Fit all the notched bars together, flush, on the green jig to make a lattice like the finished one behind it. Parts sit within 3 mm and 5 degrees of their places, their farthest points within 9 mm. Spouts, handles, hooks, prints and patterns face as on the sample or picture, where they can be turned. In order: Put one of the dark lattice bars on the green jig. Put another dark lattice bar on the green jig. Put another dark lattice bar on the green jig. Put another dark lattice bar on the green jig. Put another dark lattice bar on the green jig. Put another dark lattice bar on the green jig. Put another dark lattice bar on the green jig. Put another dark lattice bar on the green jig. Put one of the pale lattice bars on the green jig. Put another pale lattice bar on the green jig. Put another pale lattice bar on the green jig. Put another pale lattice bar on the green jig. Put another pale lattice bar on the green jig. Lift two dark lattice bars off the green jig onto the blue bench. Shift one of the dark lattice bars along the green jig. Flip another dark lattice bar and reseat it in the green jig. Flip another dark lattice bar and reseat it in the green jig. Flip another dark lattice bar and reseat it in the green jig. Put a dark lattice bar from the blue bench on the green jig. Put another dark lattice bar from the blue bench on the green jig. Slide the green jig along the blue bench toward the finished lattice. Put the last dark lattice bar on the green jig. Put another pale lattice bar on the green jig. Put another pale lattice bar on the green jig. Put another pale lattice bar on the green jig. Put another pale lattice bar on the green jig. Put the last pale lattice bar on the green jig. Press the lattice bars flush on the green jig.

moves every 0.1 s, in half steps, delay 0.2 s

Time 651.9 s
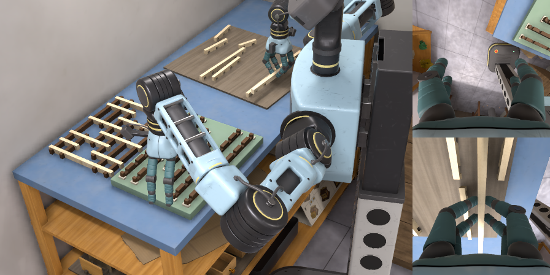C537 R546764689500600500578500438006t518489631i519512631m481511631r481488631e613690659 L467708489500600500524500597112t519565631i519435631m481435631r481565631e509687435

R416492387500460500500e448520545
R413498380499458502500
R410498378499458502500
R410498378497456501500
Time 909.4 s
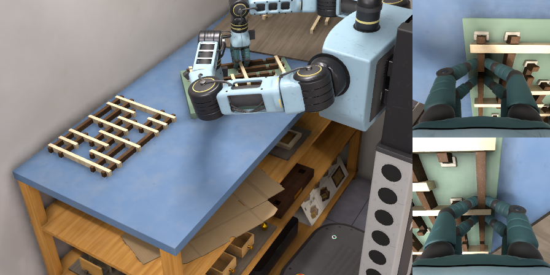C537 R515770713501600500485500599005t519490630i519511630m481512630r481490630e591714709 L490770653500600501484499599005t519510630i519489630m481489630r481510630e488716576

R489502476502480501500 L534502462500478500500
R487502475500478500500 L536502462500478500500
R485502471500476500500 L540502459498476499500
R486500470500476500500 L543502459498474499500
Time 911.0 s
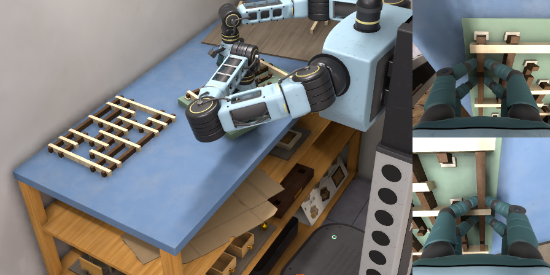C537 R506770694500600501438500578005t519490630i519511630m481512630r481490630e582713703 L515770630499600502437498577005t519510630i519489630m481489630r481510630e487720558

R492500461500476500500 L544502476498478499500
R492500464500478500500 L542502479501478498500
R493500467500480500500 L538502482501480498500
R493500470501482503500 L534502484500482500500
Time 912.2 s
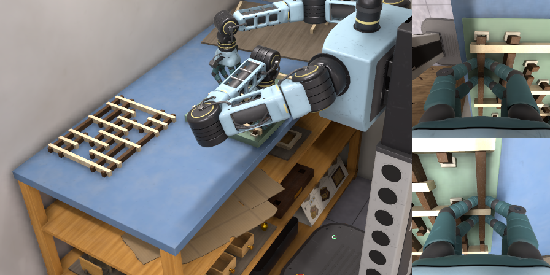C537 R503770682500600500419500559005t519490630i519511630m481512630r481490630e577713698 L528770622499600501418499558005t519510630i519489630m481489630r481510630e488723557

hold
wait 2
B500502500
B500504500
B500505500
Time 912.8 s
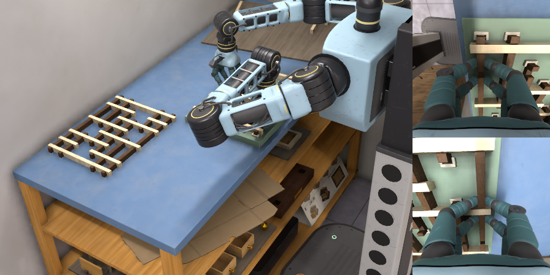C537 R502770681500600500419500558005t519490630i519511630m481512630r481490630e577713698 L529770622500600501418499557005t519510630i519489630m481489630r481510630e488723557

B499506500
Rt501520489i499468480m499465475r499532478 B499508500
B499509500
B500510500
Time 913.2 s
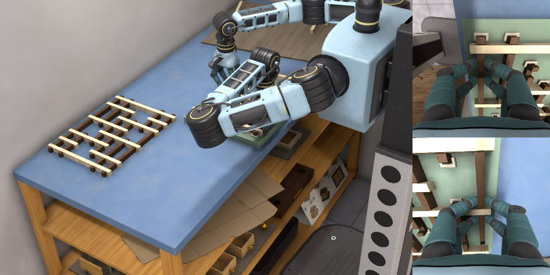C537 R502770680500600500419500558005t518490630i519511630m481512630r481490630e576713697 L528770620500600501418499557005t519510630i519489630m481489630r481510630e487723556

B500510500
B499511499
B499511499
B499511500
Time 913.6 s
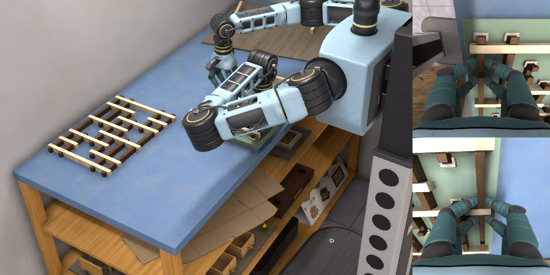C537 R499770676500600500419500558005t519490630i519511630m481512630r481490630e574713693 L526770617500600501418499557005t519510630i519489630m481489630r481510630e485723553

B499510500
B499510500
B500509500
B500508500
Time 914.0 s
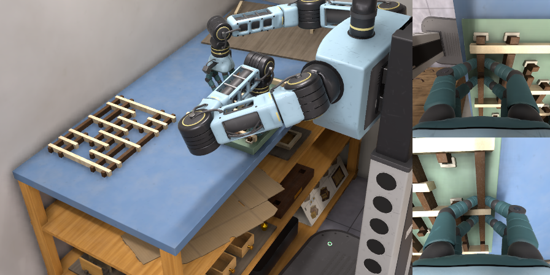C537 R497770673500600500419500558005t519490630i519511630m481512630r481490630e571713690 L523770613500600501418499557005t519510630i519489630m481489630r481510630e482723549

B499507500
B499506500
B500505500
hold
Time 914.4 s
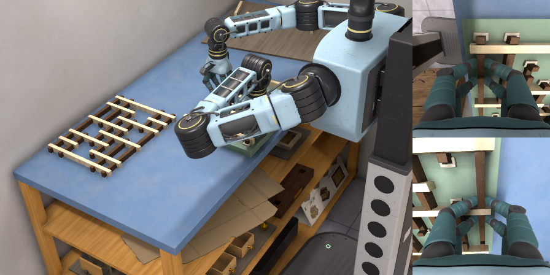C537 R495770670500600500419500558005t519490630i519511630m481512630r481490630e569713687 L521770611500600501418499557005t519510630i519489630m481489630r481510630e480723546

B500502500
Lt500479489i500533477m500534476 B499504500
B499513500
B498524499
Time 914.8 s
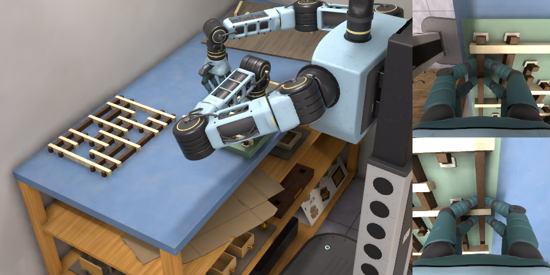C537 R494770669500600500419500558005t519490630i519511630m481512630r481490630e569713686 L520770609500600501418499557005t519510630i519489630m481489630r481510630e480723545

B498536499
B497546499
B496555500
B495561499
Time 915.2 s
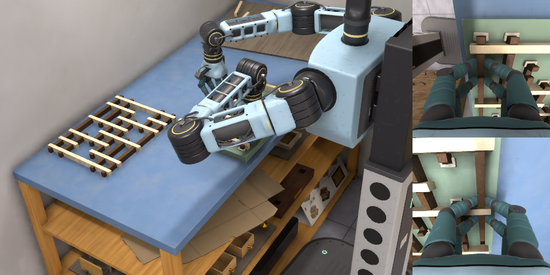C537 R490770662500600500419500558005t519490630i519511630m481512630r481490630e564713678 L516770603499600501418499557005t519510630i519489630m481489630r481510630e475723538

B495564499
B496565499
B496564499
B496561499
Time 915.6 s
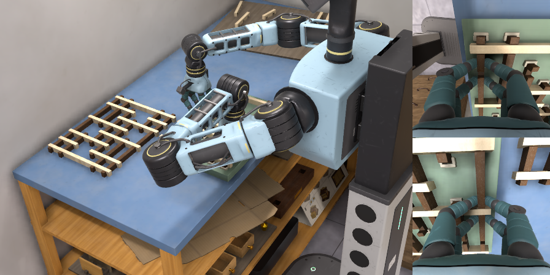C537 R476770642500600500419500559005t519490630i519511630m481512630r481490630e551713658 L502770582500600501418499557005t519510630i519489630m481489630r481510630e461723518

B496555499
B496547499
B497538499
B498527500
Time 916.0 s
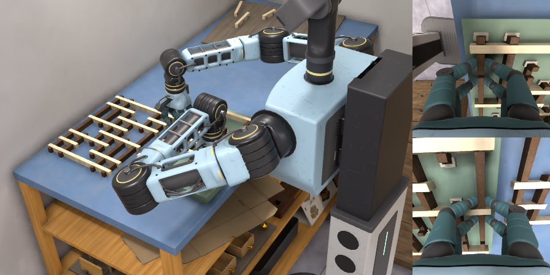C537 R462770621500600500419500559005t519490630i519511630m481512630r481490630e536713637 L487770561500600501418499558005t519510630i519489630m481489630r481510630e446723497

B499516500
hold
hold
hold
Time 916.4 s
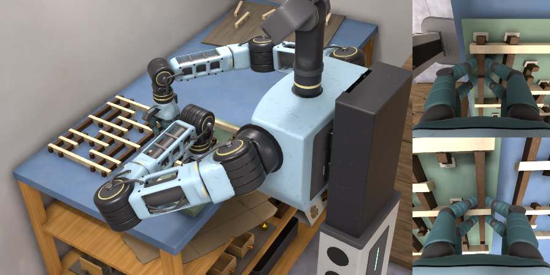C537 R455770610500600500419500559005t519490630i519511630m481512630r481490630e530713627 L480770551500600501418499558005t519510630i519489630m481489630r481510630e439723487

hold
hold
R499498497 L499500497
R495498497 L495500497
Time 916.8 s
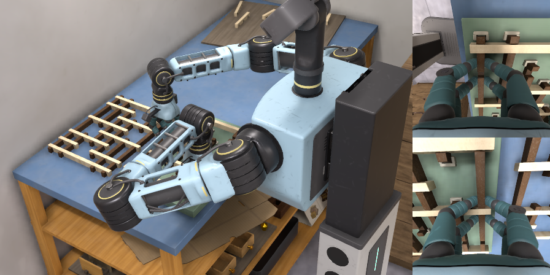C537 R455770610500600500419500559005t519490630i519511630m481512630r481490630e529713627 L480770551500600501418499558005t519510630i519489630m481489630r481510630e439723487

R490498494 L490500494
R487498491 L485500490
R483498489 L483500489
R483498486 L483500489
R486498489 L487500491
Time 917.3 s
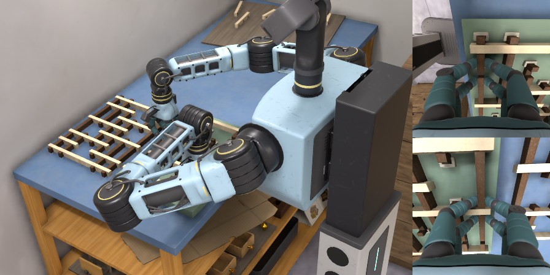C537 R454770610500600500419500559005t519490630i519511630m481511630r481490630e528713626 L479770550500600501418499558005t519510630i519489630m481489630r481510630e439723485

R491498492 L492500495
L495498497
R499496497t500516492i500475486m500472482r500526485 L498498499t500484493i500527485m500527484r500474485
R501496498t500505498i500491496m500490495r500509496 Lt500494498i500510496m500510496r500491496
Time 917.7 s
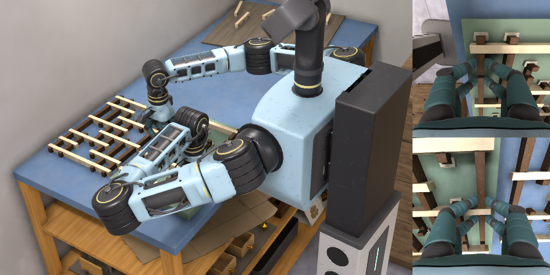C537 R451770609500600500419500559005t519490630i519511630m481512630r481490630e526713623 L477770549500600501418499558005t519510630i519489630m481489630r481510630e439722483

Rt500499500i500501500m500501500r500499500 Lt500501500i500499500m500499500r500501500
R503496499500500500500t500497500i500503500m500503500r500497500 Lt500503500i500497500m500497500r500503500
Rt500496500i500504500m500504500r500496500 Lt500505500i500496500m500496500r500504500
R503498499
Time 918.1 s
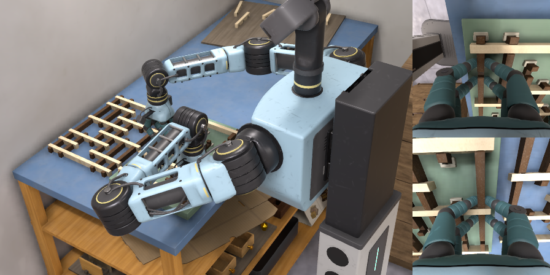C537 R451770608500600500419500559008t519488630i519512630m481513630r481489631e526713623 L476770549500600501418499558007t519511631i519487631m481488631r481511630e439722482

Rr500497500 Lt500502500
Rt500498500i500502500r500497500 Lt500502500r500502500
R503498499t500498500r500497500 L503498499t500502500i500499500m500499500r500502500
R503490499m500501501 L503488499i500499500m500498500r500502500
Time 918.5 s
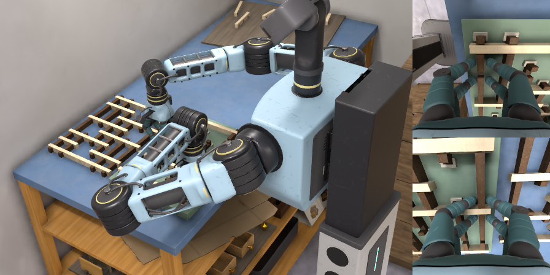C537 R451769608500600500419500559016t519484630i519516630m481517630r481485631e526713623 L476770549500600501418499558016t519516631i519484631m481484631r481515630e439722482

R503480499i500501501 L503474499
R504458500t500499501m500501501 L501450498t500501500i500499500
R507434500 L499426494r500501500
R521412501 L486406484
R541398503 L470400469e492442469
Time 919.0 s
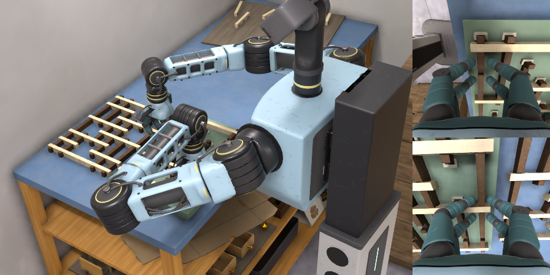C537 R451767608500600500419500559019t519483631i519517631m481518631r481483631e526712623 L476766549500600501418499558019t519517631i519483631m481482631r481517630e439721483

R568394505 L448406448e498428430
R593400507 L428420430
R609416508 L413440413
R616434508 L402458404
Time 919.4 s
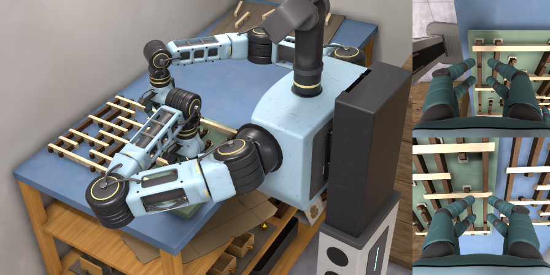C537 R456753609500600500419499559020t519482631i519518631m481518631r481483631e529706628 L472752545500600502418499558020t519518631i519482631m481482631r481518631e437713479

R610456506 L397476398
R598472506 L395488397
R575486505 L401496403
R554494504e543482523 L410498411e545480434
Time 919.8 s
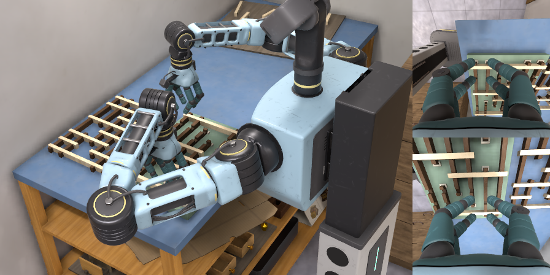C537 R472741610499600501419499559019t519482631i519518631m481518631r481482631e542703638 L458744531500600502418499558020t519518631i519482631m481482631r481518631e443706457

R534498503 L423500424e553480436
R521500501 L436500437
L454500454
R507500500 L471500467
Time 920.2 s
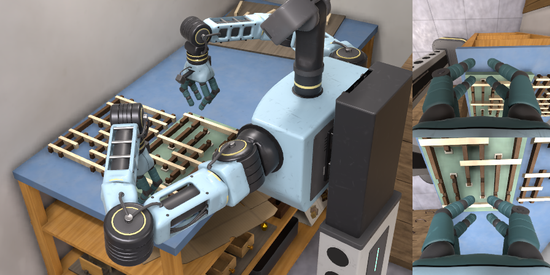C537 R482739610499600501419499559019t519482631i519518631m481518631r481482631e549701642 L443744518501600501419500558020t519518631i519482631m481482631r481518631e453702442

hold
hold
L499498497
hold
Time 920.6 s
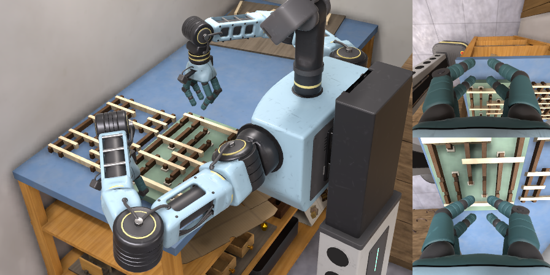C537 R483739610500600500419500559019t519482631i519518631m481518631r481482631e550700642 L437744511500600501418499558020t519518631i519482631m481482631r481518631e457700438

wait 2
B500499501
B499493506
B498480517
B497465529
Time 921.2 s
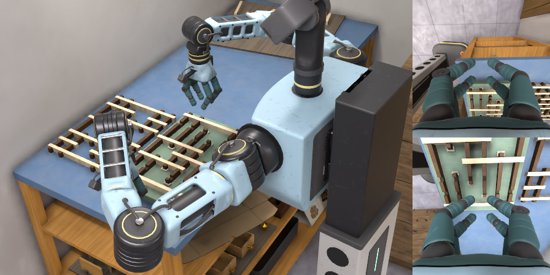C537 R483739610500600500419500559019t519482631i519518631m481518631r481482631e550700643 L436744511500600501418499558020t519518631i519482631m481482631r481518631e457700438

B497452539
B496443546
B496438550
B496437552
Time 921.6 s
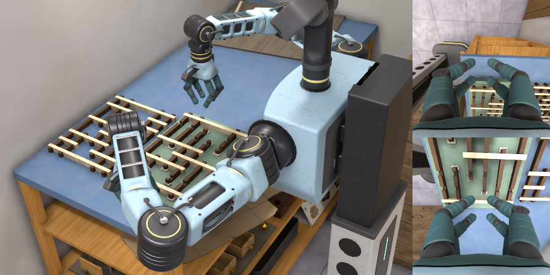C537 R485739614500600501415500553019t519482631i519518631m481518631r481482631e551700651 L446744511500600501414499552020t519518631i519482631m481482631r481518631e472700440

B496439550
B496445545
B497455537
B498468527
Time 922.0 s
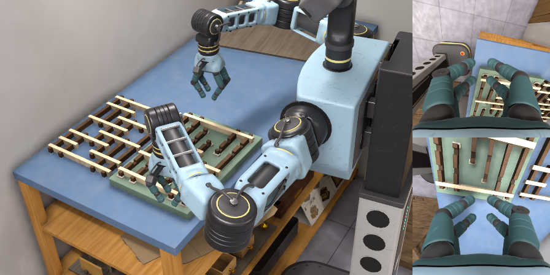C537 R489739623500600500408500540019t519482631i519518631m481518631r481482631e548700669 L466744516500600501408499539020t519518631i519482631m481482631r481518631e502700448

B498483515
hold
hold
hold
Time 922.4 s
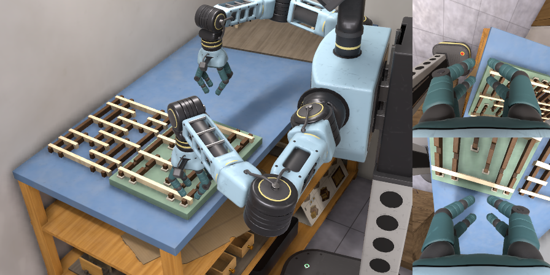C537 R491740629500600500405500532019t519482631i519518631m481518631r481482631e546700678 L477743520499600501405499531020t519518631i519482631m481482631r481518631e518700455

hold
hold
R507500512500502500500t500495500i500506500m500505500r500494501
R511498519500504500500t500483500i500518500m500517500r500482501
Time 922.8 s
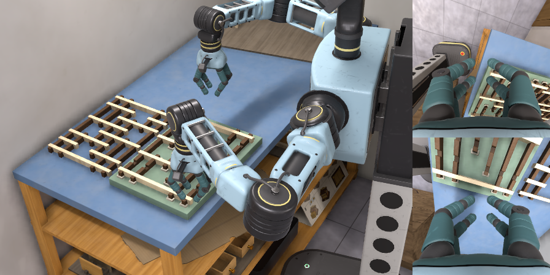C537 R491739627500600501405500532019t519482631i519518631m481518631r481482631e546700678 L476744518500600501405499531020t519518631i519482631m481482631r481518631e518700455

R522498540500508500500t500476500i500525500m500525500r500475500
R533498564500512500500
R546500591500518500500
R556500612500522500500
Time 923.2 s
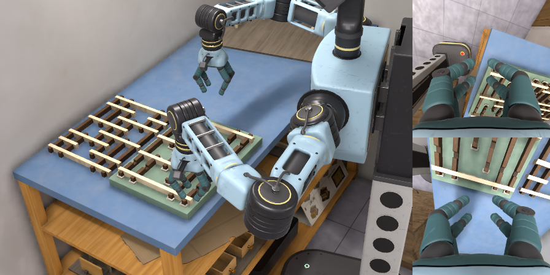C537 R492739630500600500406500534046t519468632i519531632m481530632r481470632e548700680 L476744519500600501405499531020t519518631i519482631m481482631r481518631e518700455

R562500625500526500500
R567500633500528500500
R569500637501528498500
R571500638501528498500
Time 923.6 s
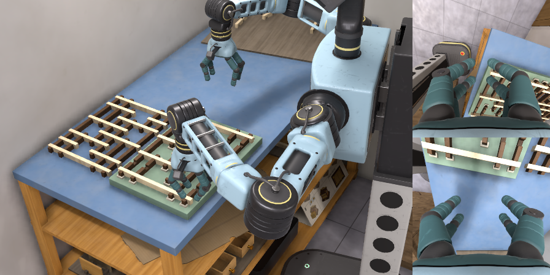C537 R499739645500600500410500544069t519458632i519543632m481543631r481458631e561701688 L476744519500600501405499531020t519518631i519482631m481482631r481518631e518700455

R569498637501528498500
R569500637501528498500
R568500639501528498500
R570500640501528498500
